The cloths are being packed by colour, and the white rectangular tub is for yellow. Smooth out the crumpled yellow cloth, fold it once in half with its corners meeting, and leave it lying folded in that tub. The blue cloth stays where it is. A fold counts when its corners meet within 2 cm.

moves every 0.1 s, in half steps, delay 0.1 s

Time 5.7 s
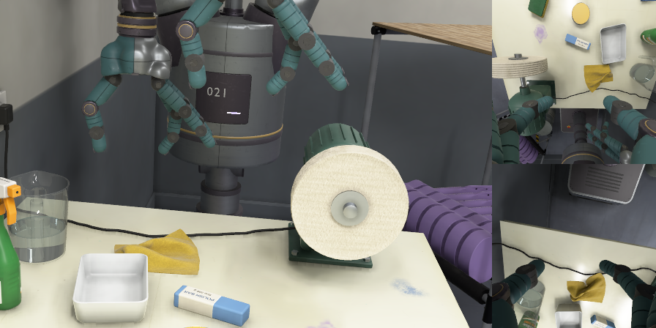C519 R449610594500600496599500513110t500426732i537664707m500565734r463664707e423423642 L502555524501600506400500506099t500574732i537338709m500447734r463338709e540437620

R525524447495484499500t500506499i500493506m500484498r500493506 L422592508t500488500m500512500
R525526444495486499500t500503500i500501500m500500501r500501500 L433604511502500503500t500488500m500512500
R525526444495486499500t500509499i500497502m500494499r500497502 L448612514501500502500t500488500m500512500
R525528444495486499500t500502500i500504497m500509501r500504497 L457616513t500488500m500505500
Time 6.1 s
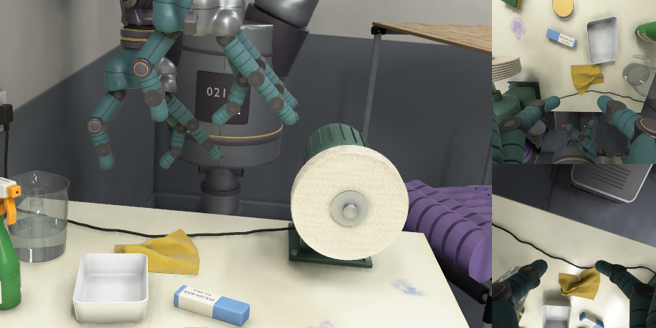C519 R454615583502600495597500525095t500432732i537660710m500555734r463660710e424430635 L484573525501599510400501506072t500561732i537338709m500461735r463338709e528450613

R525530444495488499500 L469620514499500503500t500488500m500505500
R525532444495490499500 L480622514t500488500e488572472
R527532443495490499500 L495624512t500488500
R529532442495492499500 L505624513t500487500
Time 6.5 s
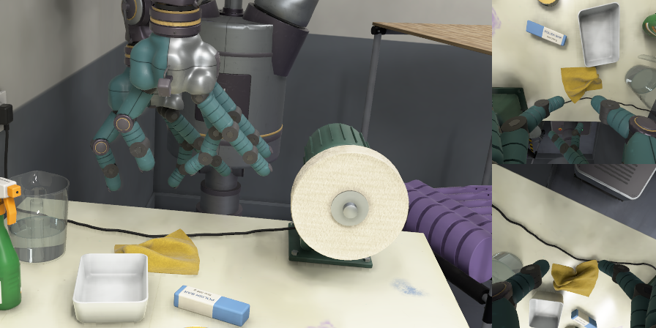C519 R459622571503600493594500534100t500434732i537664707m500563735r463664707e424440628 L476597527501599512400501506051t500548732i537338709m500468735r463338709e522464608

R526532446 L514622513t500499500m500501500
R526530448496498500500 L519616510t500495498i500501500m500510497r500501500
R520524459 L522594506t500497500i500498498m500499500r500498498
R517516469 L519566505t500495500i500497497m500498500
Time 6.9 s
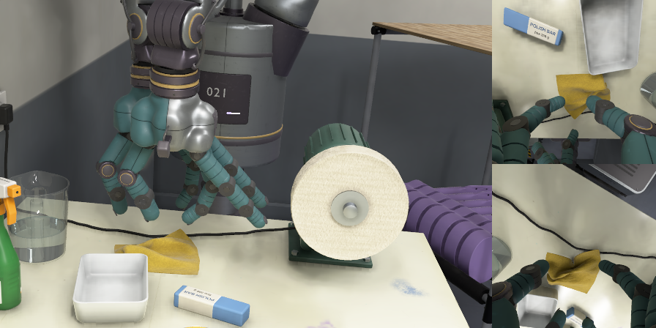C519 R464630559503600493593500537101t500434732i537664707m500564735r463664707e426451621 L478622529501599512400500506041t500540732i537339709m500471734r463339709e520477604

R510506485 L512534505
Lt500499500m500501500
R501496502 Lt500494498i500499499m500512497r500500499
L503496501t500498500i500495496m500499501r500496496
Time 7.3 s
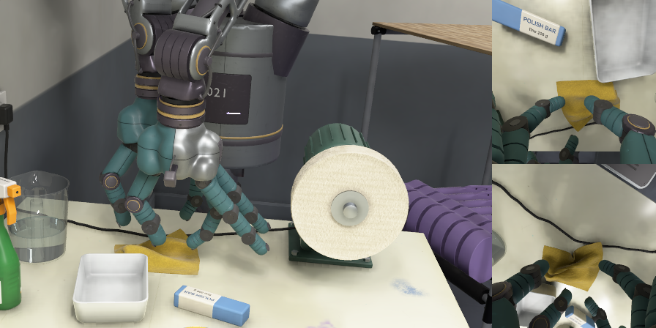C519 R466632554503600492593500538101t500434732i537664707m500564735r463664707e428454618 L480632529500599511400500506037t500536732i537340711m500470734r463340710e521482603

Lt500495499i500497497m500504499r500497497
Lt500500501i500494495m500493502r500496496
L501496502t500501501r500496496
R500494504 L502492503i500498498r500496496
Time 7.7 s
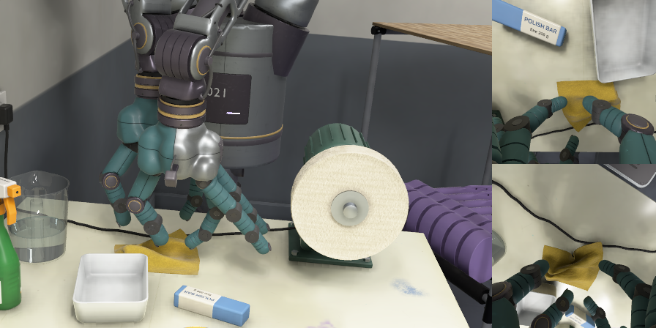C519 R466632554503600491593500538101t500434732i537664707m500564735r463664707e428454618 L480632529500599511400500506030t500532731i537338708m500474733r463343713e521482603

Lr500496496
R502494503 Lr500496496
Lr500496497
Lr500494495
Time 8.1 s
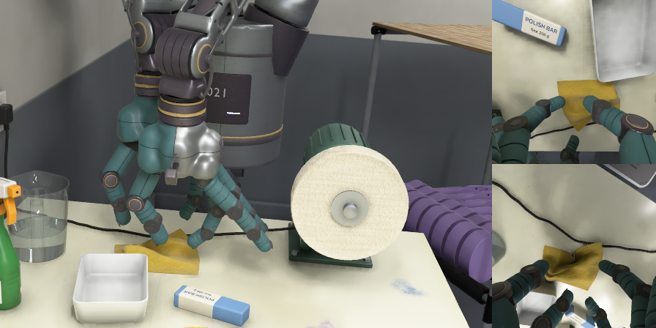C519 R466632555503600491593500538101t500434732i537664707m500564735r463664707e428454619 L480632529500599510400500506035t500533732i537336707m500470735r463347716e521481603

hold
R501502502t500498500m500501500 L499500503r500494494
R499520503 L499520503r500494494
R496538505 L499540503
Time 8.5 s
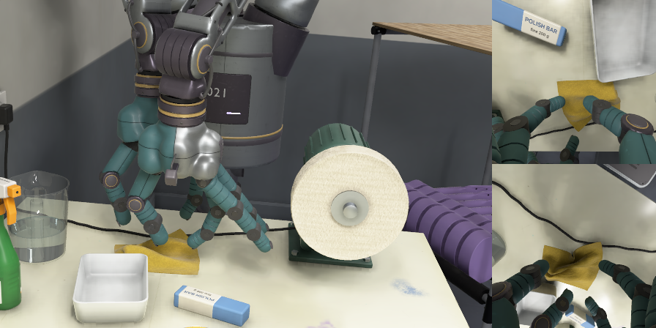C519 R466633555503600491593500538102t500434732i537664707m500564735r463664707e429455618 L480632529500599511400500506035t500533732i537336706m500470735r463344714e521482603

R495550503m500501500 L502550503r500496497
R497544499 L503544501
R501534502 L501534502e503544494
R502522503 L502524503r500494494
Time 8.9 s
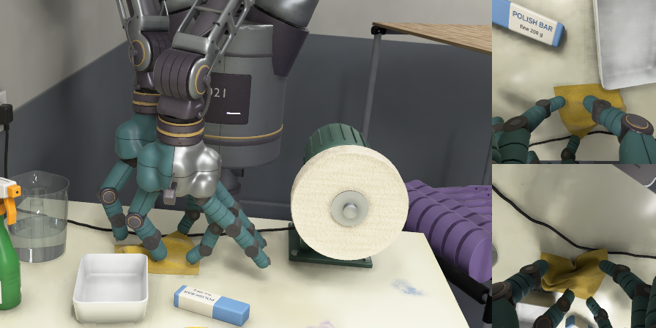C519 R465642555503600492593500538103t500433732i537664707m500564735r463664707e429461615 L480641529500599511400500506035t500533732i537336706m500470735r463344714e520489602

R502510503 L502512503r500494494
R501502502 Lr500494494
Lr500494494
hold
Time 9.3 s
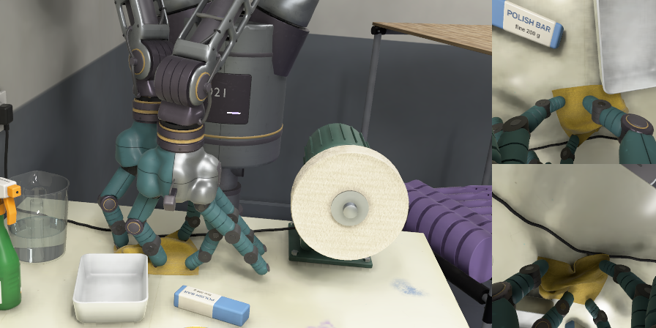C519 R465645555504600491593500538103t500433732i537664707m500564734r463664707e430463614 L480643529500599510400499506034t500532731i537336706m500470734r463343713e521491602

Lt500502501m500499501
R501502502 L505508504r500493494
R504504502498504501500m500501501 L505506504499498498500r500493494
R507504505501510502500t500496500m500505501 L508504502t500503501m500498501
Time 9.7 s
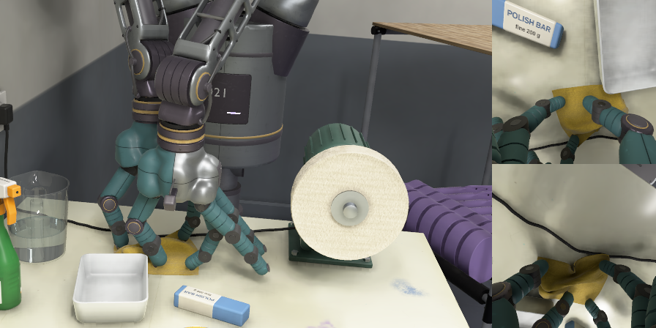C519 R465645555504600491593500537103t500433732i537664707m500564734r463664707e430463614 L480643529500599510400499506034t500533732i537336706m500470734r463342712e521491602

R515504510504518502500t500499500m500503501 L514504501496498498500m500497501r500495495
R519504512504522502500t500493500m500510500 L519504501495496499500t500503501r500496496
R520504514504524502500t500498501m500506501 L522504501493496500500m500497501r500496496
R521504516504524502500t500493500m500512500 L522504501493496500500t500502501m500497501r500494495
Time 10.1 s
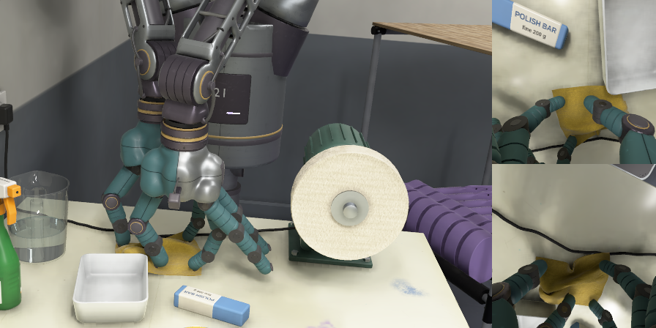C519 R468645556503600492597499526110t500429732i537664707m500567734r463664707e434463614 L481643529499600507400499504037t500535732i537336706m500470734r463340710e522488602

R520504514504524502500t500497500m500508500 L521504500495496499500m500496501
R518504515504524502500t500492500m500514500 L519504501495496499500t500501500m500495501r500496496
R517504513504522502500t500490500m500514500 L519504501494496497500r500500499
R513498511504516502500 L517498502m500495501
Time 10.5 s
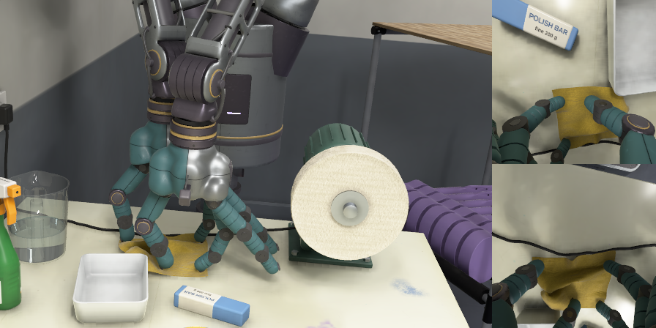C519 R471645559501600495600500509126t500422732i537664707m500576734r463664707e440462614 L484643528498600503400498502038t500536732i537336706m500469734r463335706e524484602

R507490508t500494500 L510490501
R502474503t500502500m500501501 L504474502499500498500m500496501r500499500
R502456503500500500500t500510500i500498501m500488501r500498501 L499456503t500499500m500498501
R502458503t500518500i500494505m500475500r500494505 L499456503m500502500
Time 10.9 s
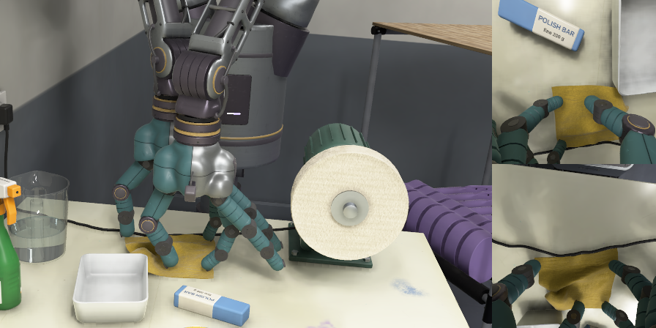C519 R472642559500600496600500504139t500417732i537664707m500584735r463664707e442460614 L486641528499600501400499501043t500536732i537336706m500465735r463335705e524480603

R500476504t500502500i500501498m500496500r500501498 L502476503
Rt500499500i500506495m500497500r500506495 Lm500503499
Rt500493500i500509492m500509500r500509492
Ri500504496r500504496
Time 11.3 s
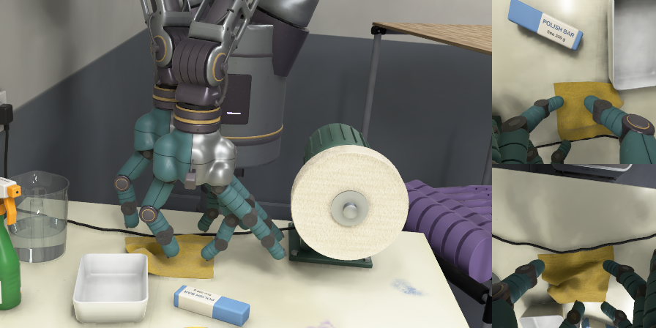C519 R472638560500600496600500504121t500424732i537658712m500573735r463658712e441456616 L486637528500600501400500501040t500535732i537336706m500467735r463336707e524476604

Rt500501500i500505496m500497500r500505496 Lt500503500m500498500
R506496503500498500500t500507500m500490500 Lm500497500
R511496503t500512500m500489500
R516498504500498500500t500511500m500488500 L503498501498498501500
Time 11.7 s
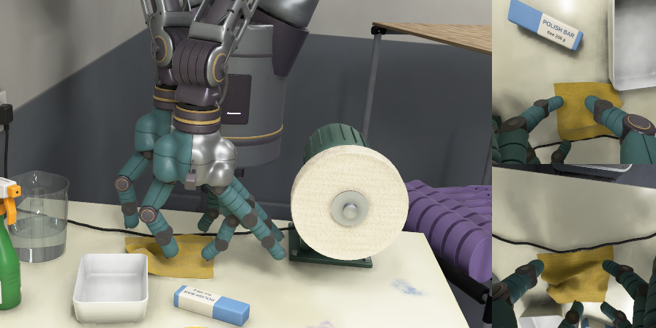C519 R473638560500600496600500505116t500425732i537660710m500569735r463660710e441456616 L486637528500600501400500501043t500537732i537336706m500465735r463336707e524477604

R517500506501496502500t500510500m500488500
R518500508t500511500m500488500
R520498507500496500500t500511500m500488500 L504498502499498498500
R518498508502496499500t500512500m500488500
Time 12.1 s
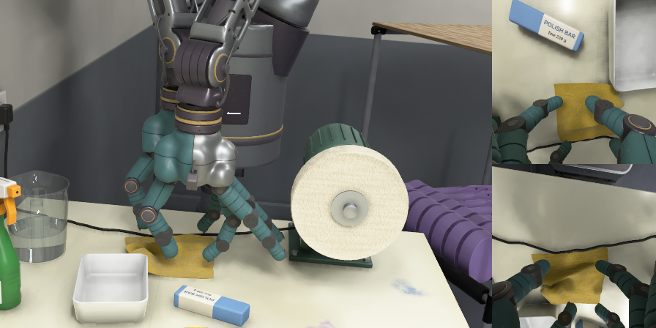C519 R476639560500600497600501507090t500437732i537661709m500555735r463661709e443457615 L487637528499600500400499500045t500538732i537336706m500465735r463336707e524476604

R518498508502496499500t500512500m500487500 L502498503498498501500
R517498506500496500500t500512500m500487500 L501498502498498501500
R520498507500496500500t500512500m500489500 L503498501
R520498507t500513500m500494500 L503498501497498499500
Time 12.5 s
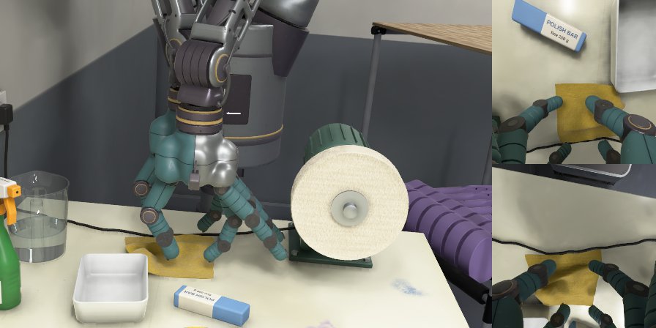C519 R480639561500600497600500510062t500450732i537661709m500541735r463661709e445457615 L487637528499600499400499498045t500538732i537336706m500465735r463336707e524476604

R519498505500498500500t500504499i500502498m500495499r500502498
R519498505500496500500t500510497i500499501m500484495r500499501 L502498503
R517502506t500504500i500503497m500499500r500503497 L502502503500498500500
R512514505500498500500t500507499i500501498m500493498r500501498 L501514502
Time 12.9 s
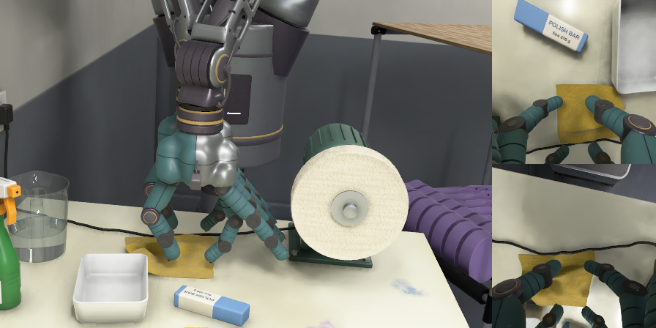C519 R484639562500600498599500512040t500460731i537660711m500529733r463660711e447458615 L488638527500600498400500497045t500538732i537336706m500465735r463336707e524475604

R506526503500498500500t500500501i500504496m500508502r500504496 L501524502
R502530503i500506494r500506494 L501528502
R499524503i500506494r500506494 L501524502498500501500
R499512503i500506494r500506494 L499512503
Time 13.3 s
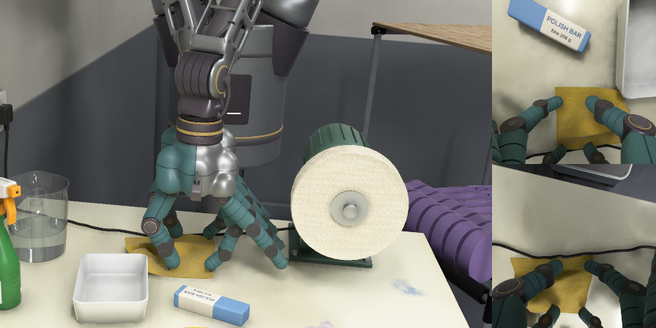C519 R485644562500600498599501513043t500463731i537659711m500534734r463659711e450462613 L488643527500600499400500497045t500538732i537336706m500465735r463336707e523479603

Ri500506494r500506494
Ri500507494r500507494
Rm500502501
Rt500498501
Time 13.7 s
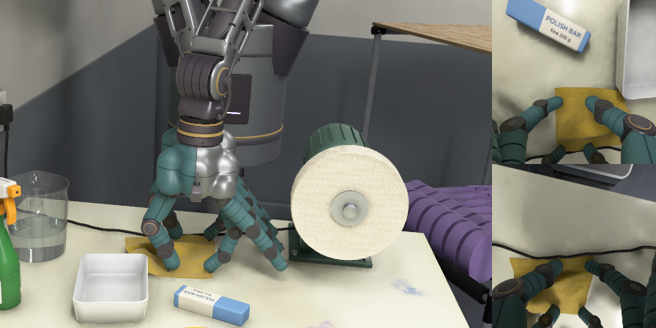C519 R485645562499600498599501513043t500463731i537660711m500534734r463660711e450462613 L488643527499600498400499497044t500538732i537336706m500465734r463336707e523480603

R499504503m500502502
Rm500503502 L501502502
R499502503t500503501m500497501 Lt500495500m500504501
Rm500496501
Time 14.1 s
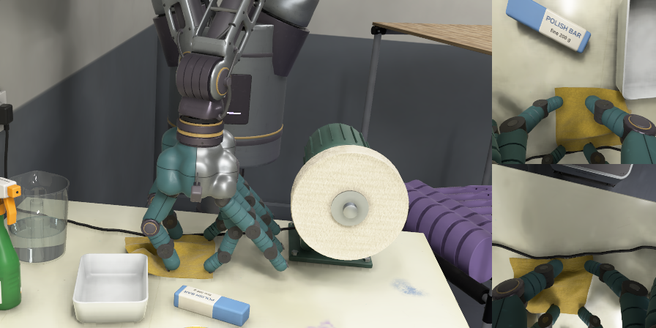C519 R485644562500600498599501513043t500463731i537665706m500534734r463665706e450462613 L488643527499600498400499497044t500538732i537336706m500465734r463336707e523480603

Rt500504500
Rt500505500m500495500 Lt500495500m500505500
Rt500505500m500495500 Lt500495500m500505500
Rm500495500
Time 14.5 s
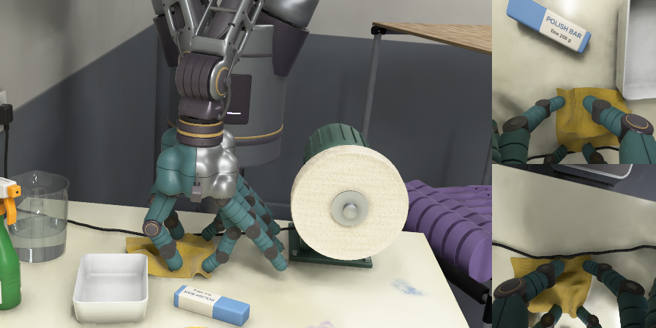C519 R485644562500600498599501513034t500467732i537665706m500529734r463665706e450462613 L488643527500600498400499497033t500532732i537336706m500471734r463336707e523480603

Rt500504500m500495500 Lt500496500m500504500
Rt500504500m500496500 Lt500496500m500504500
Rt500504500m500496500 Lt500496500
Rt500504500m500496500 Lt500496501m500503501
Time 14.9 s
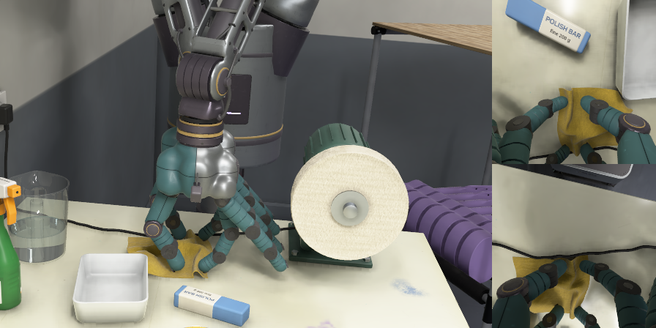C519 R485644562499600497599501513023t500471731i537665706m500523734r463665706e450462613 L487643527499600498400499497023t500527731i537336706m500476734r463336707e523480603

Rt500504500m500496500 Lt500496501m500503501
Rm500496501 Lt500496501m500504501
Rt500503501m500496501 Lt500495500m500505500
Rt500503501m500496501 Lt500495500m500505500
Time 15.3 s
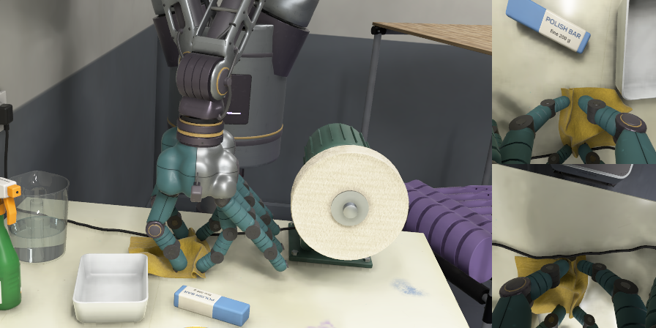C519 R485644562499600497599501513014t500475731i537665706m500518734r463665706e450462613 L487643527499600498400499497014t500523732i537336706m500480735r463336707e523480603

Rt500503501m500495500 L502502503t500495500m500505500
Rt500504500m500495500 Lt500496500m500504500
Rt500504500m500495500 Lt500496500m500504500
Rt500504500m500495500 Lt500496500m500504500
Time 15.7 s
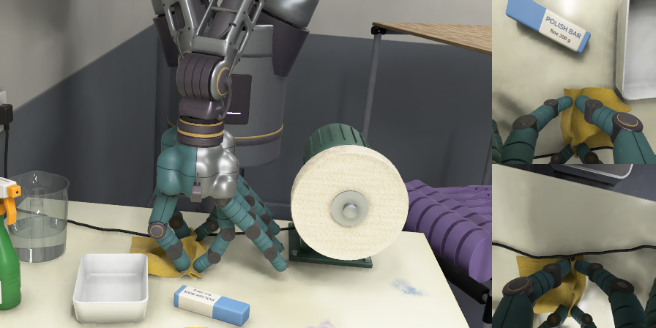C519 R485644562499600497599501513005t500479731i537665706m500513735r463665706e450462613 L487643527499600498400499497003t500517731i537336706m500486734r463336707e523480603

Rt500504500m500495500 Lt500496500m500504500
Rt500504500m500495500 Lt500496500m500504500
Rt500501500i500499500m500498499r500499500 Lt500501500m500505500
Rt500504499i500497502m500493497r500497502 Lt500498499i500501501m500503499
Rt500506498i500491507m500490496r500491507 Lt500495498i500506505m500507497r500503503
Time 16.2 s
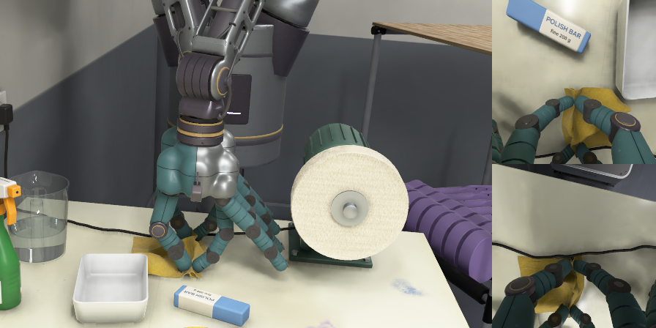C519 R485644562500600497599501513000t500481732i537663707m500510735r463663707e450462613 L488643527499600498400499497000t500516732i537336706m500488735r463336707e523479603

Ri500490508r500490508 Lt500493498i500510508m500509496r500510509
Ri500490508r500490508 Li500510508r500513510
Ri500490508r500490508 Li500510508r500511509
Ri500490507r500490507 Li500510507r500510508
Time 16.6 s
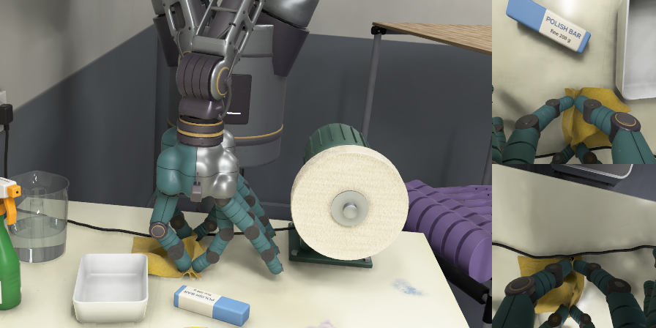C519 R485644562499600497599501513000t500481732i537653715m500509735r463653715e450462613 L487643527499600498400499497000t500515732i537345714m500488735r463347716e523480603

Ri500489507r500489507 Li500511507r500511507
Ri500489507r500489507 Li500511507r500511507
R500502504t500508497i500489506m500487494r500489506 L500500504t500491497i500511507m500513495r500505503
R499496503t500515494i500490505m500477489r500490505 L501496506t500485493i500509505m500523489r500505503
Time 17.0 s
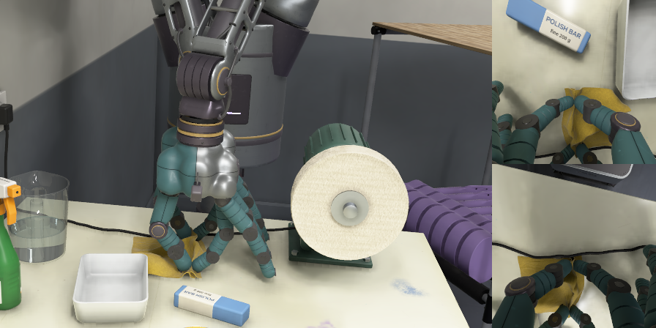C519 R485644562499600497599501513000t500481732i537640724m500509735r463640724e450462613 L487643527499600498400499497000t500515732i537358723m500488735r463359724e523480603

R501488502t500522490i500492504m500467482r500492504 L501486506t500478490i500510505m500533483r500506503
R500474500i500493504r500493504 L501474509t500478489i500509505r500507504
R500464500i500494504m500466482r500494504 L500464507i500508504r500507503
R499462498i500494503r500494503 L500462507i500506503r500507504
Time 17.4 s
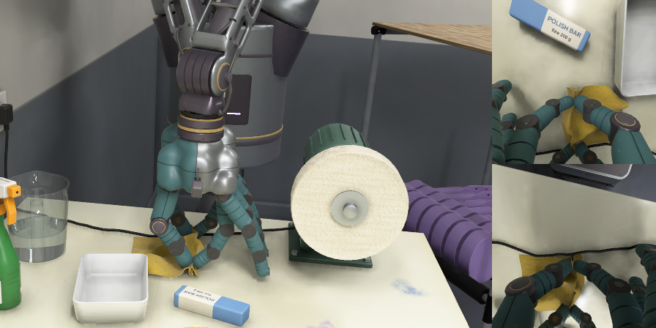C519 R485642562500600498599501513000t500482732i537630729m500509735r463630729e449461613 L488640528499600498400499497000t500515732i537369729m500488735r463365727e523477604

R501470497 L500468504i500505502r500507503
R502484499i500497501r500497501 Lr500507503
L501494502i500502501r500504502
Lr500503501
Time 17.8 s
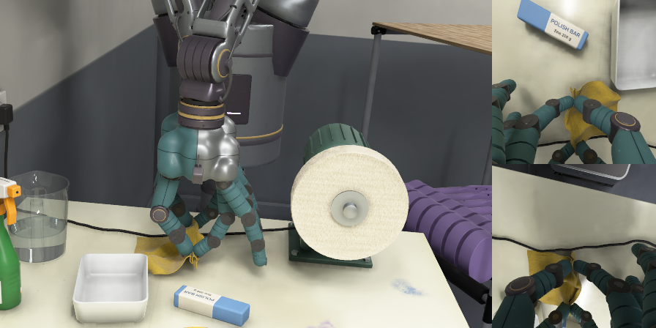C519 R485637562500600498599500513000t500482732i537625732m500509735r463625732e448457615 L488636529499600498400499497000t500514732i537375731m500488735r463374731e524472605

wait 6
L499496503
hold
hold
R499496503
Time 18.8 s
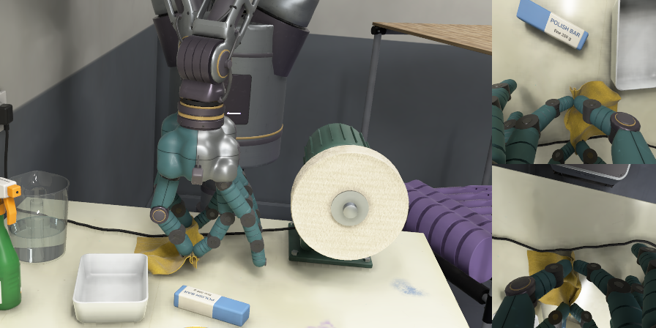C519 R485637561500600498599500513000t500482732i537625732m500509735r463625732e448457615 L487636529499600498400499497000t500514732i537375732m500488735r463376732e524472605

hold
hold
R501496502
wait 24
R492484502 L494484501
R483470503 L483470503502498499500
R468448505 L470446504e490492503
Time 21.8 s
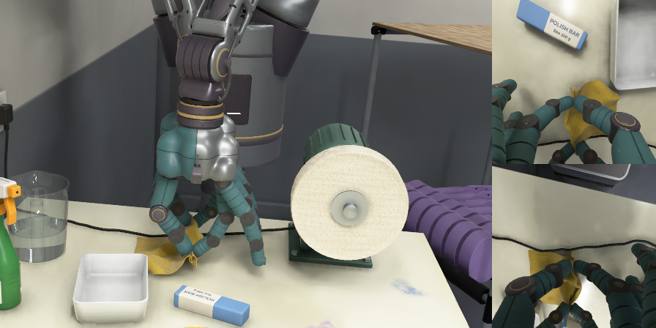C519 R484636561500600498599501513000t500482732i537625732m500509735r463625732e447457615 L487635528499600498400499497000t500514732i537375732m500488735r463376732e524472605

R458436508499502498500 L459434505503498498500
R452426505 L454426504503496501500
R450428506500502500500 L450428506504496500500
R443436505 L447434505504496500500
